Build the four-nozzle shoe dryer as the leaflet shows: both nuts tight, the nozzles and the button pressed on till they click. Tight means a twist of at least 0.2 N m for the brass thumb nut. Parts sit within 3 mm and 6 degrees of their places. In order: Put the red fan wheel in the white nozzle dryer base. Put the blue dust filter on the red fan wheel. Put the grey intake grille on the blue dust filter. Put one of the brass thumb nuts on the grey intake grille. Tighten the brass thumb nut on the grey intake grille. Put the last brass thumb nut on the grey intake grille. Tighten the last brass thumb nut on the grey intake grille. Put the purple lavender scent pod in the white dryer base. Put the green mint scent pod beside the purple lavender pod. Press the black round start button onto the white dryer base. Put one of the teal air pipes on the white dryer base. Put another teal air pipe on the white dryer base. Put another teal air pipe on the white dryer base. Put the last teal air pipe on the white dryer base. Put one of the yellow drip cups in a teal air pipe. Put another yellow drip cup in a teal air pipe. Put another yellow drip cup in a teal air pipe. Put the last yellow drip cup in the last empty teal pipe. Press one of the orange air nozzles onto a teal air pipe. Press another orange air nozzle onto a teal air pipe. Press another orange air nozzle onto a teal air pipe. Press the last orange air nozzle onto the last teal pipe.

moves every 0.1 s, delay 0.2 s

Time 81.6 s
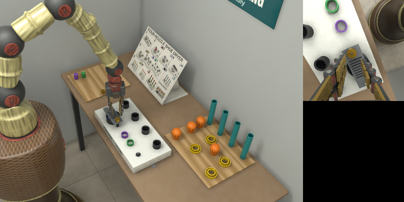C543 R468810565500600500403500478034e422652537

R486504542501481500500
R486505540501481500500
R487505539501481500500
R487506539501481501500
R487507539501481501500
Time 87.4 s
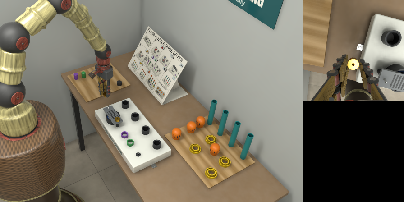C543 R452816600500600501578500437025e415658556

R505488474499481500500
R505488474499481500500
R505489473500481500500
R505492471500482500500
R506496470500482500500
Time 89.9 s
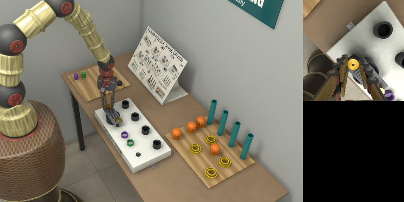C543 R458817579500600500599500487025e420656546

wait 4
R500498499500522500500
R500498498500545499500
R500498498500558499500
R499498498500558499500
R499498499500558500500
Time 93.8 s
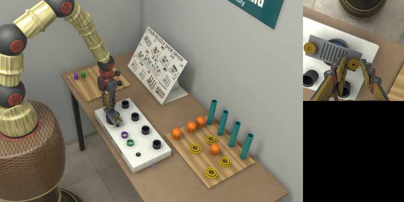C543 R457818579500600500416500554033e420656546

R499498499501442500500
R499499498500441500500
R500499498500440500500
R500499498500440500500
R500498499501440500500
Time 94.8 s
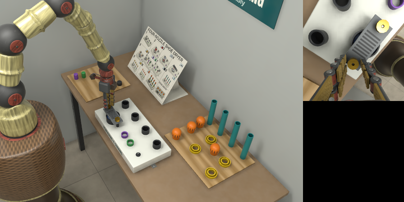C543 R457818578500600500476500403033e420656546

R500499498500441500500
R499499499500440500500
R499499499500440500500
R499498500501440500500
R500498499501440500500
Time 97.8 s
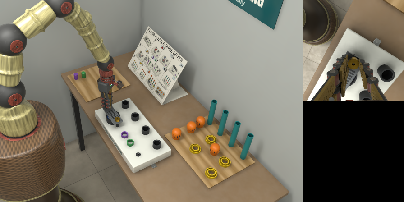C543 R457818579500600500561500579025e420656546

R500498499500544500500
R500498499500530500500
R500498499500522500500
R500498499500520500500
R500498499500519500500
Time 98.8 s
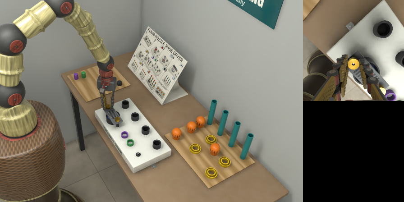C543 R457818579500600500597500477025e420656546

R500498499499560499500
R500498499500560499500
R500498498500560499500
R500498498500559500500
R500498498500559500500
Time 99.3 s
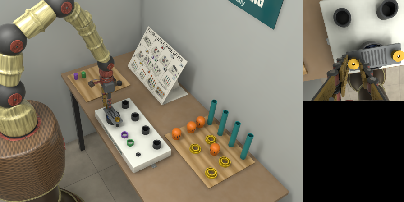C543 R457818579500600500530500405025e420656546

R500498498499560499500
R500498498499560499500
R500498498499560499500
R499498498500559499500
R499498498500559499500
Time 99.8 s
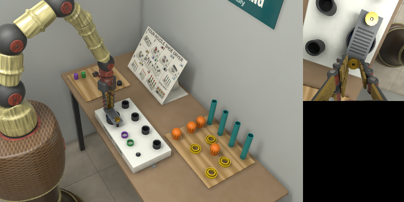C543 R457818579500600500434500425025e420656546

R499498498500560500500
R499498498499560500500
R499498499499560500500
R499498499499555500500
R499498499500536500500
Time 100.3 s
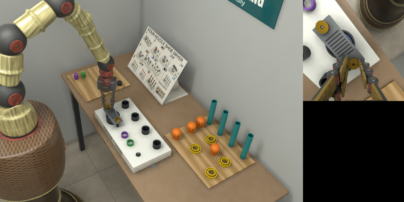C543 R457818579500600500402500519025e420656546

R499498499500515500500
hold
hold
R499498499500500500508
hold
hold
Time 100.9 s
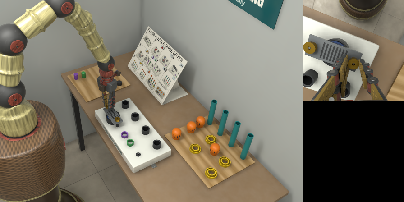C543 R457818579500600500419500558025e420656546

hold
hold
hold
R500498498500496500500
R500498498500477500500
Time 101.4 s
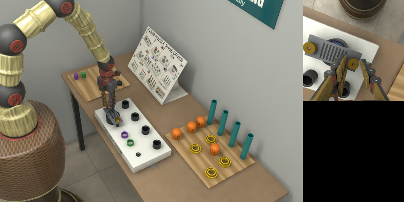C543 R457818579500600500419500558033e420656546

R499498499500456500500
R499499499501443500500
R499499499501441500500
R500498498501441500500
R499498498500440500500
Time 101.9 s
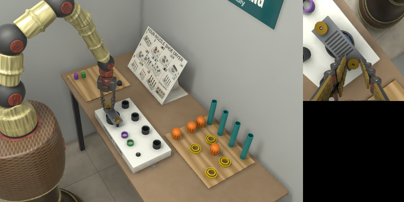C543 R457818579500600500400500491033e420656546

R499498498500440500500
R499499499500440500500
R500498499501441500500
R500498499501441501500
R500498498500441501500
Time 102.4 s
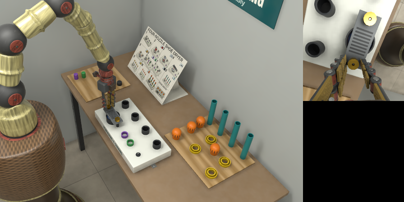C543 R457818579500600500448500415033e420656546

R499499499500440500500
R499499499501440500500
R499498499501441500500
R500498499500441500500
R500498499500440500500
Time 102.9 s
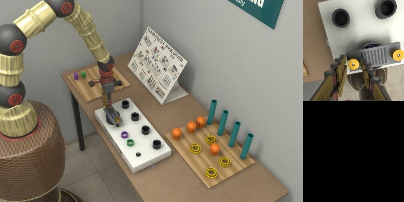C543 R457818579500600500546500411033e420656546

R500499499500440500500
R500498499501441500500
R499498499501441500500
R499498499501440500500
R499499499500440500500
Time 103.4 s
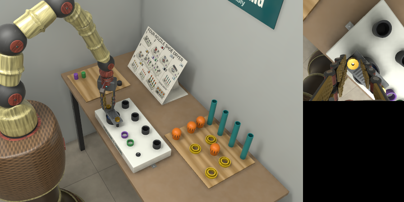C543 R458818579500600500600500505033e420656546

R499499500500440500500
R499498500500441500500
R499498499501441500500
R499498499501441500500
R499499498500440500489
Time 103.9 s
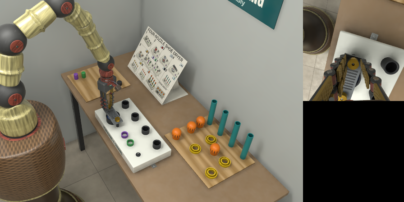C543 R458818579500600500547500588033e420656546

R499498499500440500500
R499498499500444500500
R500498499501464500500
R499499499500485500500
R499499498
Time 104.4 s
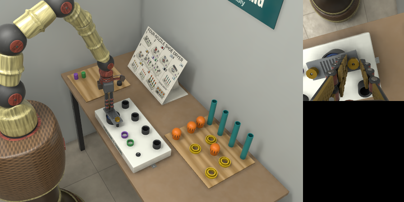C543 R457818579500600500461500592026e420656546

R499499498500500500500
hold
hold
hold
R499499498500523500500
R500499498500546500500
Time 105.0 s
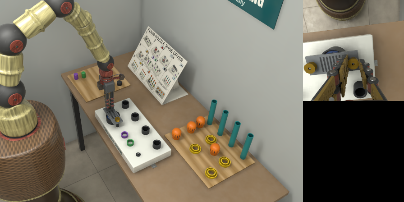C543 R457818579500600500455500590025e420656546

R500499498500559500500
R500499498500560500500
R499499498500560500500
R499499499499560500500
R499499499499560500500
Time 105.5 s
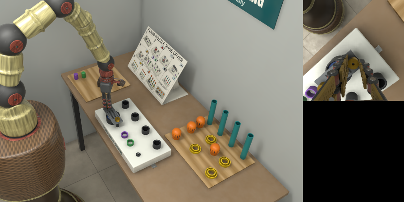C543 R458818579500600500534500594025e420656546

R499499499499560500500
R499499499500560500500
R499499499500559500500
R499499499500559500500
R499499499500560499500
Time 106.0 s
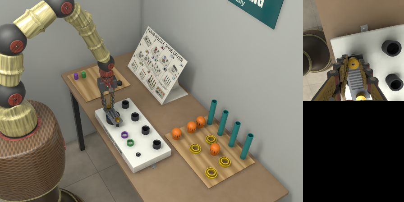C543 R458818579500600500598500518025e420656546

R500499499500560499500
R500499499500560500500
R500499499500560500500
R500499499500560500500
R500499499500559499500
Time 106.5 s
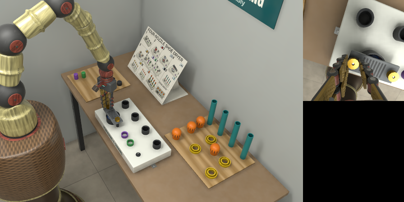C543 R457818578500600500566500425025e420656546

R500499499500559499500
R500499499499560499500
R500499499500560500500
R500498499500560500500
R500498499500560499500
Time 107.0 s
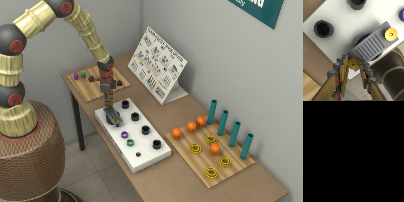C543 R457818579500600500469500405025e420656546

R500498499499559499500
R500498499499559499500
R500498499500560500500
R500498499500560500500
R500498498500560499500
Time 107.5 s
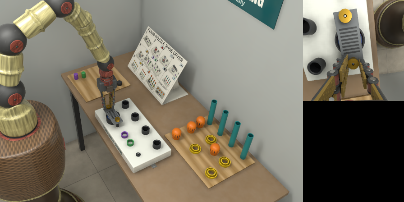C543 R457818579500600500402500478025e420656546

R500498498499556499500
R500498498499537500500
hold
hold
hold
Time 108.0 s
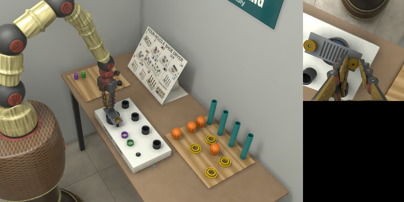C543 R457818579500600500419500558025e420656546

R499498499500500500500
hold
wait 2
R499498498500500500510
R499498498500500500508
hold
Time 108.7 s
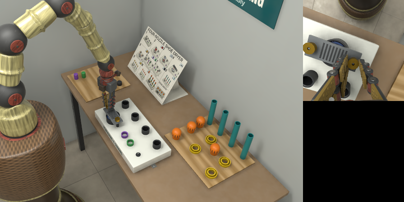C543 R457818579500600500419500559025e420656546

hold
hold
hold
R500499500500491500500
R500499499501470499500
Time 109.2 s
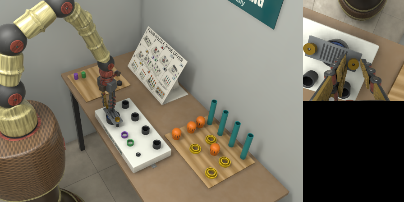C543 R457818579500600500419500559033e420656546

R500498499501450500500
R499498498500442500500
R499498498500441500500
R499499498501440500500
R500498499501440500500
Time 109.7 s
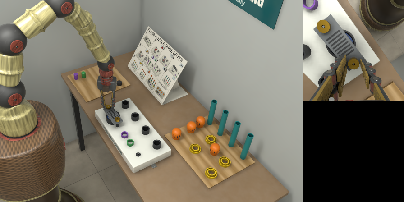C543 R457818579500600500401500486033e420656546

R499498498500440500500
R499498499500440500500
R499499499500441501500
R500499499500441501500
R500499498500441500500
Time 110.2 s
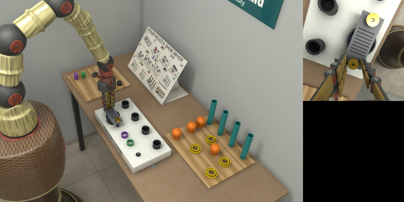C543 R457818579500600500462500407033e420656546

R500498499501440500500
R499498499501440500500
R500498499500440500500
R500498499500440500500
R500498499500440500500
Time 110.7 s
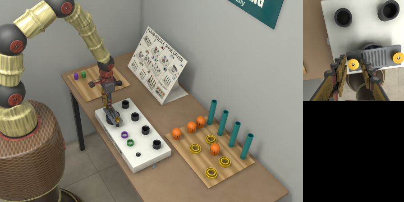C543 R458818579500600500552500414033e420656546

R499498499501441501500
R499499499501441500500
R499499499500441500500
R499498499500440500500
R499498500500440500500
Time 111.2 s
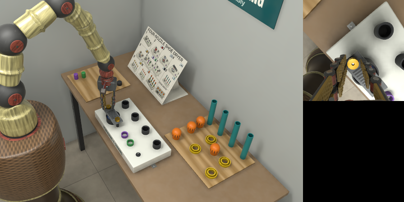C543 R458818578500600500599500511033e420656546

R500498499501440500500
R499499499501440500500
R499498499501441500500
R499498499500441500500
R499498499500440500489
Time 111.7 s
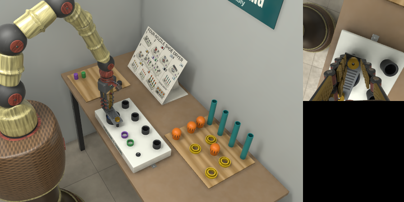C543 R458818579500600500541500591033e420656546

R499499499500440500500
R499499499501449500500
R499498499500470500500
hold
hold
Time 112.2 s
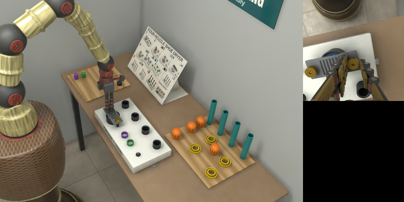C543 R457818579500600500458500591025e420656546

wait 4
R499497498
hold
hold
R499497498500523500500
R499497498500546500500
R499497498500559500500
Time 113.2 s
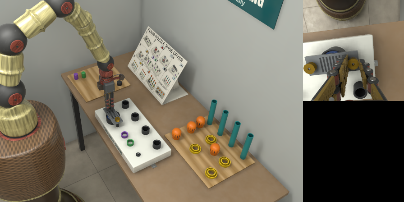C543 R457818579500600500464500593025e420656546

R499497498500560500500
R499497498500560500500
R499497498500560500500
R499497498500561500500
R499497498499561500500
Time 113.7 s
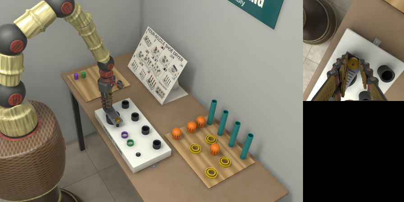C543 R458818579500600500552500585025e420656546

R499497498499561500500
R499497498500560500500
R499497498500560500500
R499497498500560500500
R499497498499560500500
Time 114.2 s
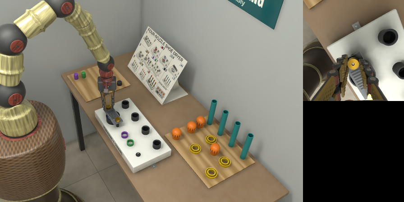C543 R458818579500600500599500488025e420656546

R499497498500560500500
R499497498500560500500
R499497498500560500500
R499497499499560500500
R499497499499560500500
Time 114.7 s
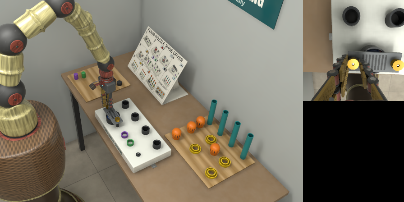C543 R457818578500600500549500413025e420656546

R499498499499560499500
R499498498500560499500
R500498498500559499500
R500498498500559500500
R500498498500560500500
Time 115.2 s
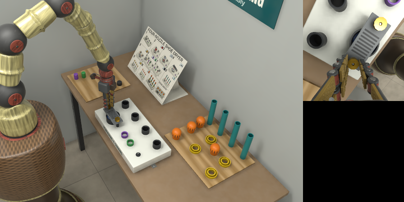C543 R457818579500600500442500419025e420656546

R500498498500558500500
R500498498499545499500
R500498498499530500500
R500498498499521500500
R500498498500520500500
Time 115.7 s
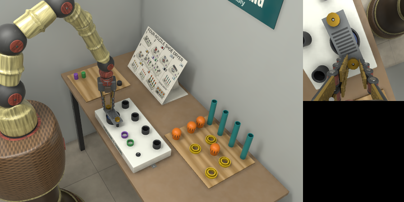C543 R457818579500600500401500489025e420656546

R500498498500520499500
R500498498500522499500
R500498498499535500500
R500498499499545500500
R500498498499534500500
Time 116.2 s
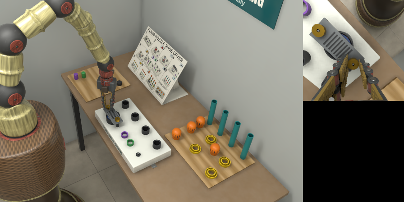C543 R457818579500600501403500523025e420656546

R500498498500515499500
hold
hold
R499498499500500500500
hold
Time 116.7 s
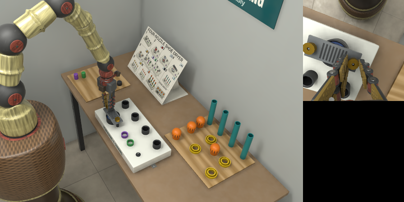C543 R457818579500600501419500559025e420656546

hold
hold
R499498499500500500510
R499498499500500500508
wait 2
R500499499500498500500
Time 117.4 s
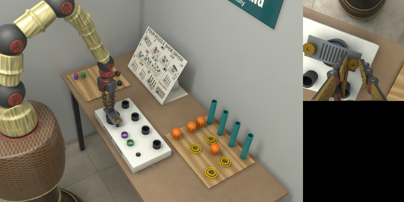C543 R457818579500600500419500559027e420656546

R500498498500481500500
R500498498500459500500
R500497498500444500500
R499498498500440500500
R499498499501440500500
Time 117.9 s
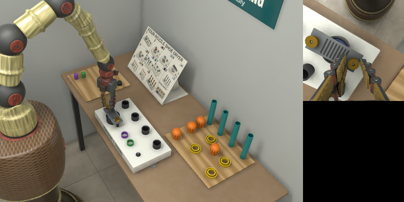C543 R457818579500600500404500526033e420656546

R499499499501441500500
R500499499500441500500
R500499498500440500500
R499498499500440501500
R499498498500441501500
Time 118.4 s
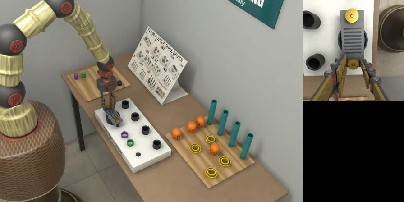C543 R457818578501600500421500438033e420656546

R500498499501441500500
R500498499501440500500
R500498499500440500500
R499498499500440500500
R499499499500441500500
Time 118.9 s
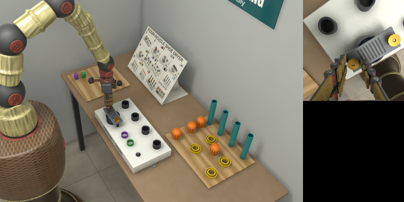C543 R458818578500600500513500401033e420656546

R500499499500441500500
R500498499500440501500
R500498499501440501500
R499498499501440500500
R499499499501441500500
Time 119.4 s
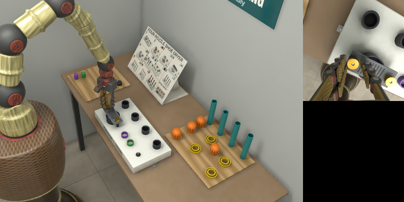C543 R458818578500600500592500461033e420656546

R499498499500441500500
R499498499500441500500
R499498500501440500500
R499498499501440500500
R499499499500440500500
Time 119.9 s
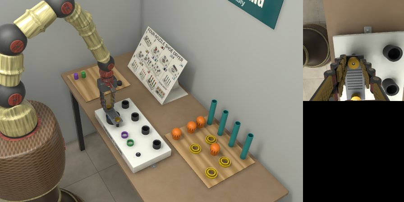C543 R458818578500600500581500559033e420656546

R499498499500440500489
R499498499500441500500
R500498499501442500500
R499499498501459500500
R499499498500481500500
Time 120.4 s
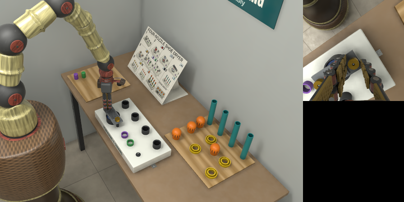C543 R457818579500600500481500598033e420656546

hold
hold
hold
hold
R499498499500523500500
R499498499500546500500
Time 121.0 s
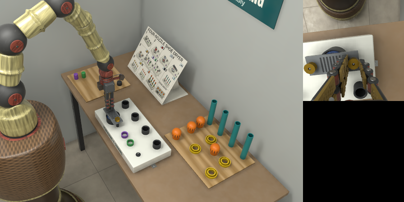C543 R457818579501600500455500589025e420656546

R499498499500558500500
R500498499500559500500
R500498499500560500500
R500498499500560500500
R500498499500559500500
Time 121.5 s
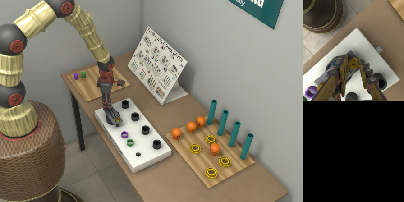C543 R457818579500600500523500597025e420656546

R500498498500559500500
R500498498499559500500
R500498498499559500500
R500498498499559500500
R500498498500560499500
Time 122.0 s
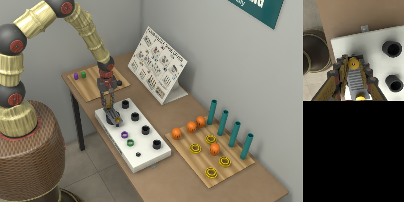C543 R457818579500600500598500520025e420656546

R500498498500559499500
R500498498500559499500
R500498498499559500500
R500498498499559500500
R500498498499559500500
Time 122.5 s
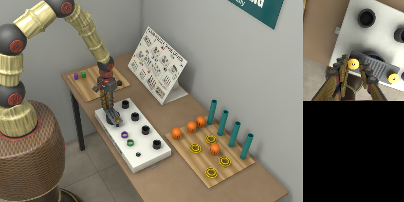C543 R457818579500600501575500434025e420656546

R499498498500560499500
R499498498499560499500
R499498498499559499500
R499498498499559500500
R499498498500555500500
